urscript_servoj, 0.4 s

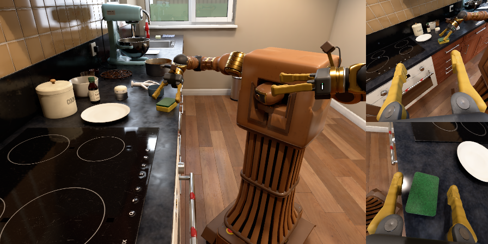R joints 125 109 67 139 80 52 12, 393 -365 960, 74 29 -61, 37 -93 0, 100. L joints 153 69 42 125 -3 -31 114, 398 140 1138, 26 -94 -22, -96 -27 4, 100. Torso joints 301. Camera 1052 420 1350, -62 -64 -45, -71 70 -1
servoj([2.1805, 1.9091, 1.1679, 2.4215, 1.3934, 0.9119, 0.2116]) # right
rq_move(0) # right
servoj([2.6711, 1.2111, 0.7361, 2.1753, -0.0579, -0.5330, 1.9935]) # left
rq_move(0) # left
set_torso([0.301])

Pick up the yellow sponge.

servoj([2.1461, 1.9206, 1.1038, 2.4226, 1.3244, 0.8415, 0.2104]) # right
